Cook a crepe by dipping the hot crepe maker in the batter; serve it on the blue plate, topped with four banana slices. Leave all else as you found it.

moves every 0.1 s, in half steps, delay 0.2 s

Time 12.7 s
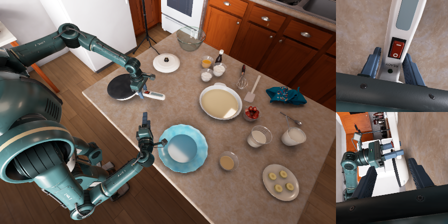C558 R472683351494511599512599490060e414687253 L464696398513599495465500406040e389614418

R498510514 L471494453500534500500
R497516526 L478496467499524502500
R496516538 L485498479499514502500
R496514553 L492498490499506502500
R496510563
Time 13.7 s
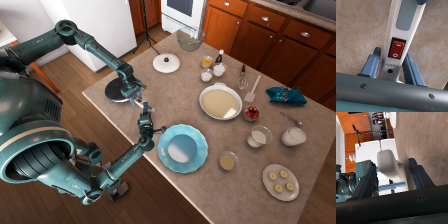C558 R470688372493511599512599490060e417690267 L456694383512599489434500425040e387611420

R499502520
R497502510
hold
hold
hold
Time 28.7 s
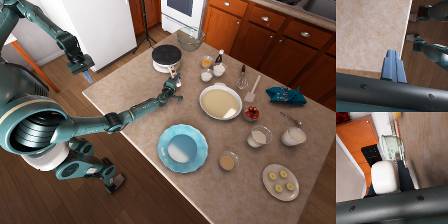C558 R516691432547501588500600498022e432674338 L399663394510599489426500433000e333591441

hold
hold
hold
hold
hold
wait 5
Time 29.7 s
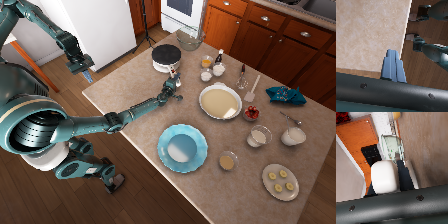C558 R516691432547501588500600498022e432674338 L399663394510599489426500433000e333591441

hold
hold
hold
hold
hold
hold
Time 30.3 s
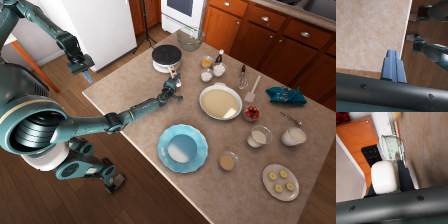C558 R516691432547501588500600498022e432674337 L399663394510599489426500433000e333591441

hold
hold
hold
hold
hold
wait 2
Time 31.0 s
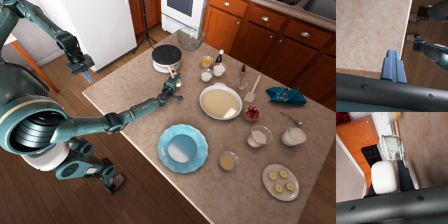C558 R516691432547501588500600498022e432674338 L399663394510599489426500433000e333591441

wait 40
R498498499
hold
hold
hold
hold
hold
hold
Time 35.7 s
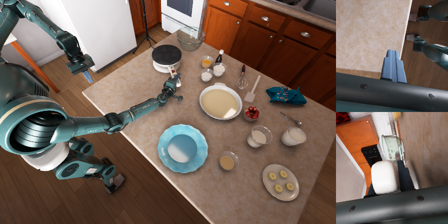C558 R516691432547501588500600498022e432675337 L399663394510599489426500433000e333591441

hold
hold
hold
hold
hold
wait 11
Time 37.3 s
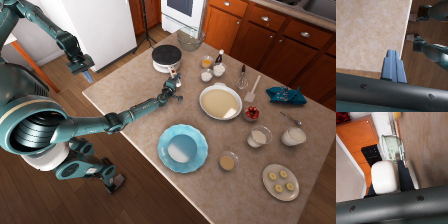C558 R516691432547501588500600498022e432675337 L399663394510599489426500433000e333591441

hold
hold
hold
hold
hold
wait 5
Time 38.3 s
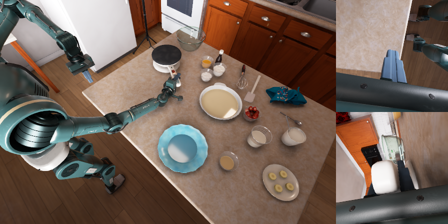C558 R516691432547501588500600498022e432675337 L399663394510599489426500433000e333591441

hold
hold
hold
hold
hold
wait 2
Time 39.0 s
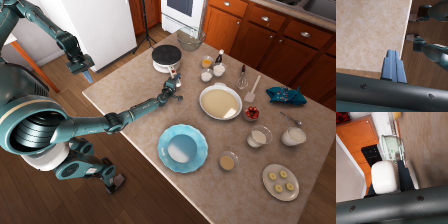C558 R516691432547501588500600498022e432675337 L399663394510599489426500433000e333591441

hold
hold
hold
hold
hold
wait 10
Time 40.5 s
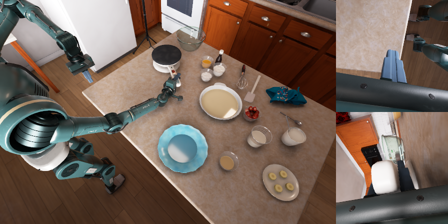C558 R516691432547501588500600498022e432675337 L399663394510599489426500433000e333591441

hold
hold
hold
hold
hold
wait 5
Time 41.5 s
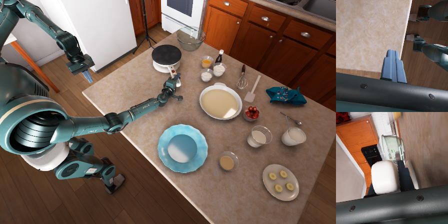C558 R516691432547501588500600498022e432675337 L399663394510599489426500433000e333591441

hold
hold
hold
hold
hold
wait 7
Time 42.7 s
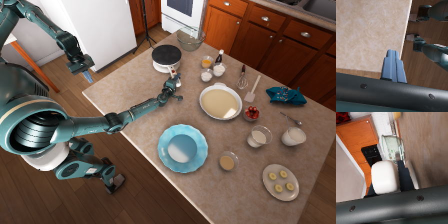C558 R516691432547501588500600498022e432675337 L399663394510599489426500433000e333591441

hold
hold
hold
hold
hold
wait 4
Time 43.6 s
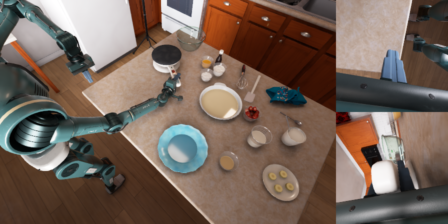C558 R516691432547501588500600498022e432675337 L399663394510599489426500433000e333591441

hold
hold
hold
hold
hold
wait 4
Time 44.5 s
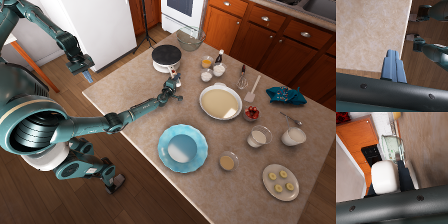C558 R516691432547501588500600498022e432675337 L399663394510599489426500433000e333591441

hold
hold
hold
hold
hold
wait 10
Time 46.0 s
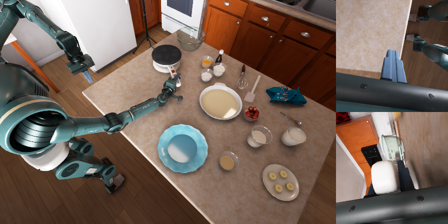C558 R516691432547501588500600498022e432675337 L399663394510599489426500433000e333591441

hold
hold
hold
hold
hold
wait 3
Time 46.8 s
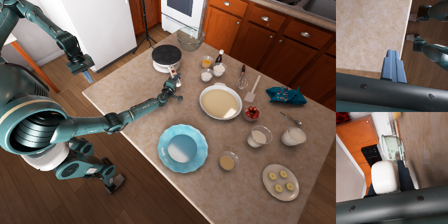C558 R516691432547501588500600498022e432675337 L399663394510599489426500433000e333591441

hold
hold
hold
hold
hold
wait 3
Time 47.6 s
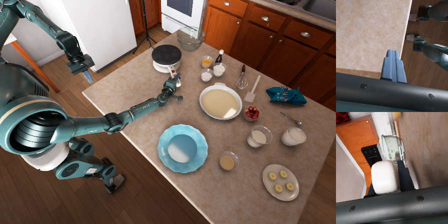C558 R516691432547501588500600498022e432675337 L399663394510599489426500433000e333591441

hold
hold
hold
hold
hold
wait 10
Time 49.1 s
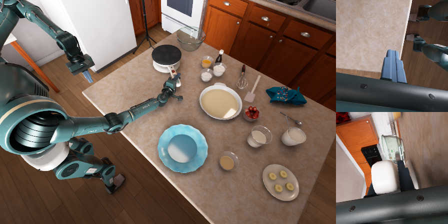C558 R516691432547501588500600498022e432675337 L399663394510599489426500433000e333591441

hold
hold
hold
hold
hold
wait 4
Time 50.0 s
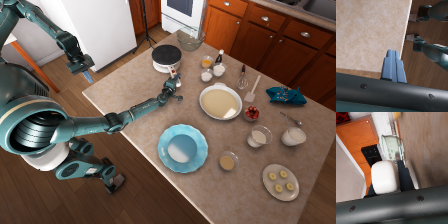C558 R516691432547501588500600498022e432675337 L399663394510599489426500433000e333591441

hold
hold
hold
hold
hold
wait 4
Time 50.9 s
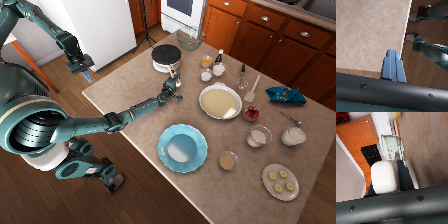C558 R516691432547501588500600498022e432675337 L399663394510599489426500433000e333591441

hold
hold
hold
hold
hold
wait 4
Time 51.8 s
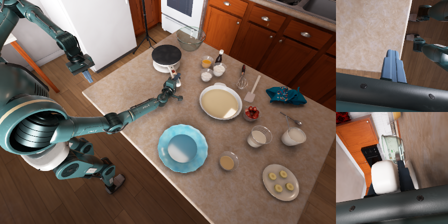C558 R516691432547501588500600498022e432675337 L399663394510599489426500433000e333591441

hold
hold
hold
hold
hold
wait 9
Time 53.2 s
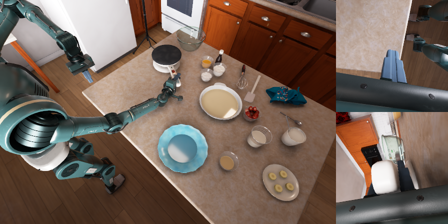C558 R516691432547501588500600498022e432675337 L399663394510599489426500433000e333591441

hold
hold
hold
hold
hold
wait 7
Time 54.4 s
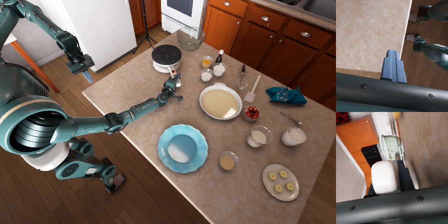C558 R516691432547501588500600498022e432675337 L399663394510599489426500433000e333591441

hold
hold
hold
hold
hold
hold
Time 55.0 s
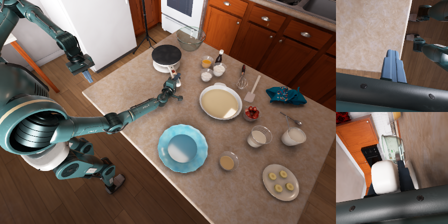C558 R516691432547501588500600498022e432675337 L399663394510599489426500433000e333591441

hold
hold
hold
hold
hold
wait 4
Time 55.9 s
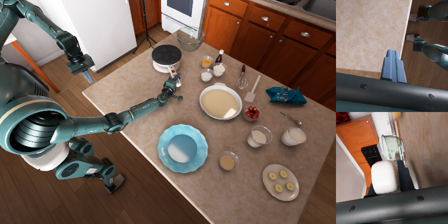C558 R516691432547501588500600498022e432675337 L399663394510599489426500433000e333591441

hold
hold
hold
hold
hold
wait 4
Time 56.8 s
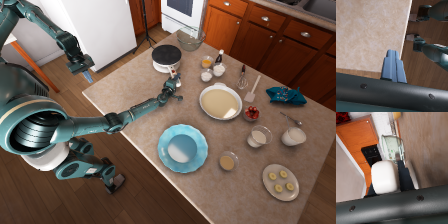C558 R516691432547501588500600498022e432675337 L399663394510599489426500433000e333591441

hold
hold
hold
hold
hold
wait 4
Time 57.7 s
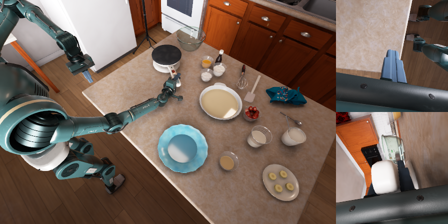C558 R516691432547501588500600498022e432675337 L399663394510599489426500433000e333591441

hold
hold
hold
hold
hold
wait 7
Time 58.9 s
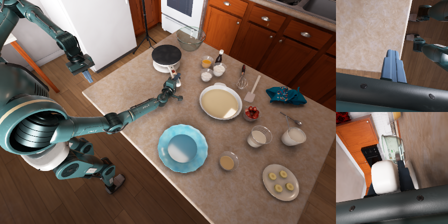C558 R516691432547501588500600498022e432675337 L399663394510599489426500433000e333591441

hold
hold
hold
hold
hold
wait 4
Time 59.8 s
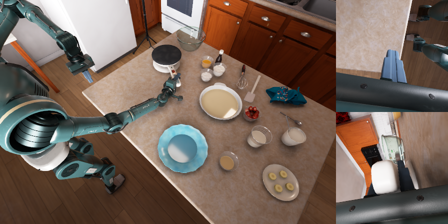C558 R516691432547501588500600498022e432675337 L399663394510599489426500433000e333591441

hold
hold
hold
hold
hold
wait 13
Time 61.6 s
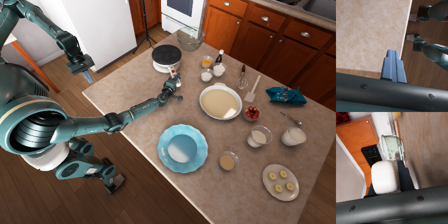C558 R516691432547501588500600498022e432675337 L399663394510599489426500433000e333591441

hold
hold
hold
hold
hold
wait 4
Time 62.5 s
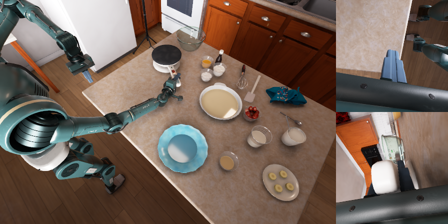C558 R516691432547501588500600498022e432675337 L399663394510599489426500433000e333591441

hold
hold
hold
hold
hold
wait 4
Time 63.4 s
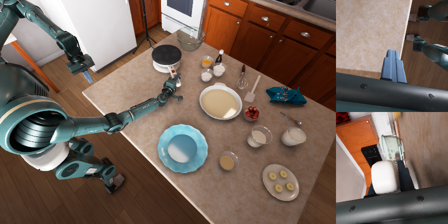C558 R516691432547501588500600498022e432675337 L399663394510599489426500433000e333591441

hold
hold
hold
hold
hold
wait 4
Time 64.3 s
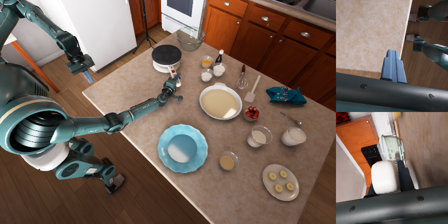C558 R516691432547501588500600498022e432675337 L399663394510599489426500433000e333591441

hold
hold
hold
hold
hold
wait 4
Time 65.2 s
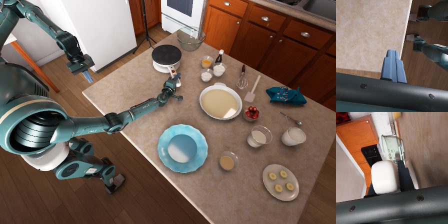C558 R516691432547501588500600498022e432675337 L399663394510599489426500433000e333591441

hold
hold
hold
hold
hold
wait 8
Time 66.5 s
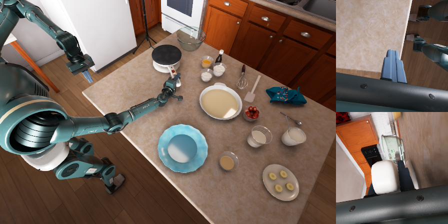C558 R516691432547501588500600498022e432675337 L399663394510599489426500433000e333591441

hold
hold
hold
hold
hold
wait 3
